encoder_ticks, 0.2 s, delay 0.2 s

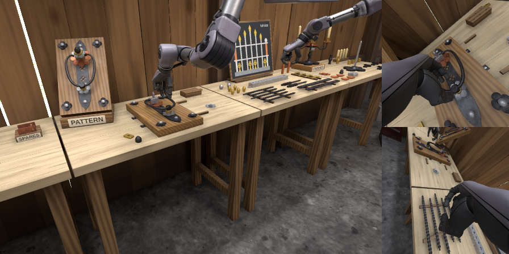R joints -56 63 138 40 -32 -12, 230 -299 1032, 0 0 -100, 62 78 0, 7, tips 16 31 109, 22 61 110, 5 44 74, -11 40 66, -27 37 60. L joints -22 33 111 26 -58 13, 351 406 956, -15 -3 -99, -99 1 15, 34, tips 15 -22 124, 23 -71 126, 5 -71 125, -11 -40 66, -27 -38 59. Torso joints 663. Base. Camera -672 890 1323, 78 -46 -43, -52 -85 -3
1412,2764,3613,2502,1689,1916,7,16,31,109,22,61,110,5,44,74,-11,40,66,-27,37,60,1798,2427,3310,2348,1392,2193,34,15,-22,124,23,-71,126,5,-71,125,-11,-40,66,-27,-38,59,663,0,0,2048

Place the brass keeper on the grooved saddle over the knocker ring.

1412,2764,3613,2502,1689,1916,6,16,31,108,22,61,109,5,44,74,-11,40,66,-27,38,59,1799,2427,3310,2349,1392,2193,64,15,11,123,26,-104,125,5,-43,81,-11,-40,66,-27,-38,59,663,0,0,2048
